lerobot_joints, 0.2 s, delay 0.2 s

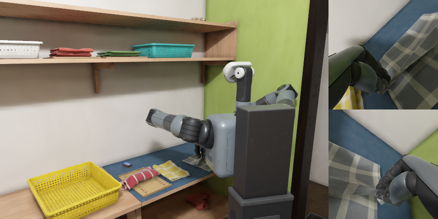R joints 106 66 -123 99 -112 23 -121, 603 -161 75, 9 2 -100, 96 28 9, 0, tips 16 37 124, 24 51 125, 6 50 125, -13 48 121. L joints 83 46 -100 131 39 -94 130, 470 29 72, 8 3 -100, -94 -34 -8, 0, tips 15 -37 125, 24 -50 125, 6 -49 125, -13 -47 121. Torso joints 607. Base. Camera -868 504 663, 96 -17 -20, -18 -98 -2
{"right_j1.pos": 106.0, "right_j2.pos": 65.6, "right_j3.pos": -122.7, "right_j4.pos": 99.3, "right_j5.pos": -112.2, "right_j6.pos": 22.8, "right_j7.pos": -120.7, "right_grip.pos": 0, "right_thumb_x.pos": 15.8, "right_thumb_y.pos": 36.8, "right_thumb_z.pos": 123.7, "right_index_x.pos": 23.8, "right_index_y.pos": 50.5, "right_index_z.pos": 124.8, "right_middle_x.pos": 5.6, "right_middle_y.pos": 50.2, "right_middle_z.pos": 124.7, "right_ring_x.pos": -12.6, "right_ring_y.pos": 47.8, "right_ring_z.pos": 121.1, "left_j1.pos": 82.6, "left_j2.pos": 45.8, "left_j3.pos": -99.6, "left_j4.pos": 130.8, "left_j5.pos": 38.8, "left_j6.pos": -94.0, "left_j7.pos": 130.0, "left_grip.pos": 0, "left_thumb_x.pos": 15.2, "left_thumb_y.pos": -37.1, "left_thumb_z.pos": 124.5, "left_index_x.pos": 23.7, "left_index_y.pos": -49.7, "left_index_z.pos": 124.7, "left_middle_x.pos": 5.6, "left_middle_y.pos": -48.7, "left_middle_z.pos": 124.5, "left_ring_x.pos": -12.6, "left_ring_y.pos": -47.5, "left_ring_z.pos": 120.9, "t1.pos": 606.9, "forward.pos": 0.0, "left.pos": 0.0, "turn_left.pos": 0.0}

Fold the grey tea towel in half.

{"right_j1.pos": 103.6, "right_j2.pos": 67.6, "right_j3.pos": -121.9, "right_j4.pos": 101.6, "right_j5.pos": -118.9, "right_j6.pos": 22.3, "right_j7.pos": -116.8, "right_grip.pos": 0, "right_thumb_x.pos": 19.1, "right_thumb_y.pos": 56.4, "right_thumb_z.pos": 116.6, "right_index_x.pos": 22.7, "right_index_y.pos": 37.1, "right_index_z.pos": 119.3, "right_middle_x.pos": 5.6, "right_middle_y.pos": 44.7, "right_middle_z.pos": 121.9, "right_ring_x.pos": -13.1, "right_ring_y.pos": 48.5, "right_ring_z.pos": 121.1, "left_j1.pos": 81.3, "left_j2.pos": 42.2, "left_j3.pos": -100.6, "left_j4.pos": 130.0, "left_j5.pos": 37.7, "left_j6.pos": -96.5, "left_j7.pos": 133.2, "left_grip.pos": 0, "left_thumb_x.pos": 19.4, "left_thumb_y.pos": -58.9, "left_thumb_z.pos": 116.5, "left_index_x.pos": 22.8, "left_index_y.pos": -36.9, "left_index_z.pos": 119.4, "left_middle_x.pos": 5.6, "left_middle_y.pos": -42.6, "left_middle_z.pos": 121.8, "left_ring_x.pos": -12.2, "left_ring_y.pos": -47.1, "left_ring_z.pos": 120.7, "t1.pos": 606.8, "forward.pos": 0.1, "left.pos": 0.0, "turn_left.pos": 0.0}
